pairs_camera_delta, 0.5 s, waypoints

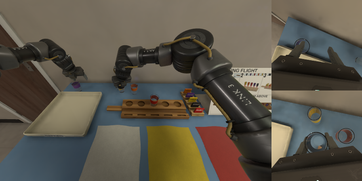R -108 -39 644, -22 32 92, 89 -31 33, 54. L -430 -91 704, -7 38 92, 99 -11 12, 79. Base. Head 0 43. Camera 1346, 0 -73 -68

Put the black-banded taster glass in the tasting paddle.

R: position x=+142 y=-1 z=-81 rotation rx=-0.1 ry=+7.3 rz=+6.7 grip=-7 | L: position x=+0 y=+0 z=+0 | base forward=+0 left=+0 turn_left=+0.0 | head pan=-0.2 tilt=+0.0
